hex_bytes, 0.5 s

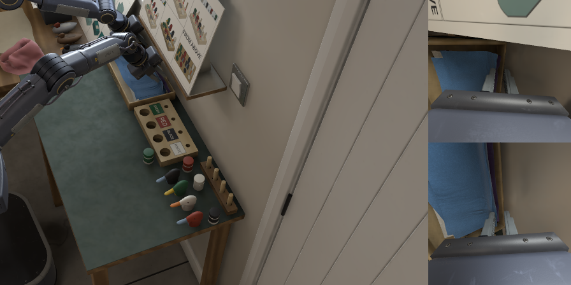R -52 1292 1366, 52 82 25, 73 -58 36, 18. L -129 1289 1522, 52 82 25, 74 -57 35, 18. Base. Camera 1362, 8 76 64, 99 -11 0

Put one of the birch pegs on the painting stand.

7FE82A7E0800800800D5A7F58307E8800800800D64800800800
